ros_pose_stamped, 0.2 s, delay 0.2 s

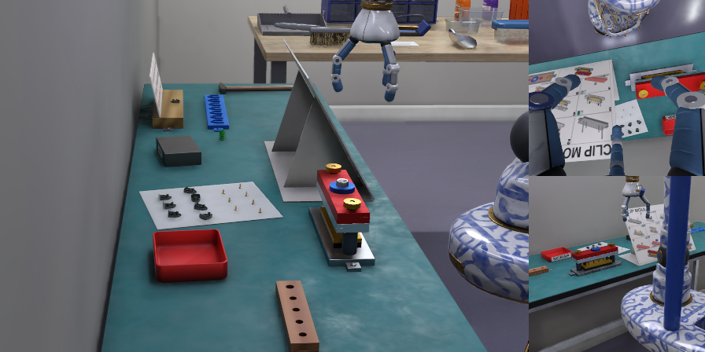R 371 -105 246, 0 -1 -100, 74 67 -1, 110, tips 0 -66 147, 54 31 147, -54 31 147. Base. Camera 941 1386 623, -22 -91 -34, -97 23 2
pose: {position: {x: 0.3715, y: -0.1053, z: 0.2462}, orientation: {x: 0.404, y: 0.915, z: -0.005, w: 0.001}}
gripper: {position: 0.1103}
thumb: {thumb_x: 0.0000, thumb_y: -0.0655, thumb_z: 0.1468}
index: {index_x: 0.0536, index_y: 0.0311, index_z: 0.1469}
middle: {middle_x: -0.0536, middle_y: 0.0310, middle_z: 0.1469}
base: {forward: 0.0000, left: 0.0000, turn_left: 0.000}

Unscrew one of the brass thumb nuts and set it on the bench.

pose: {position: {x: 0.3854, y: -0.0343, z: 0.2308}, orientation: {x: 0.756, y: 0.655, z: 0.001, w: 0.000}}
gripper: {position: 0.0796}
thumb: {thumb_x: 0.0000, thumb_y: -0.0533, thumb_z: 0.1467}
index: {index_x: 0.0375, index_y: 0.0215, index_z: 0.1468}
middle: {middle_x: -0.0376, middle_y: 0.0214, middle_z: 0.1468}
